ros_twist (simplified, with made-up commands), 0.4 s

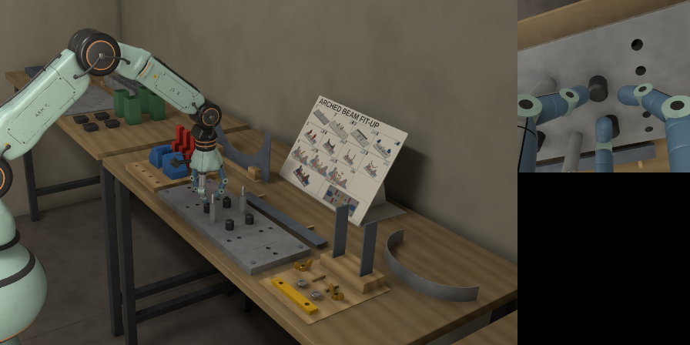R 526 -201 932, 4 -1 -100, 90 44 3, 32, tips 0 -24 146, 20 12 146, -21 12 146. Base. Camera -683 -1260 1706, 74 54 -40, 60 -80 4

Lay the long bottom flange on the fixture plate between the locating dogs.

twist: {linear: {x: 0.153, y: 0.101, z: 0.091}, angular: {x: 0.00, y: 0.00, z: 0.00}}
gripper: {position: 0.036}
thumb: {thumb_x: 0.000, thumb_y: 0.003, thumb_z: -0.001}
index: {index_x: 0.000, index_y: 0.000, index_z: 0.000}
middle: {middle_x: 0.000, middle_y: 0.000, middle_z: 0.000}
cmd_vel: {linear: {x: 0.000, y: 0.000}, angular: {z: 0.000}}
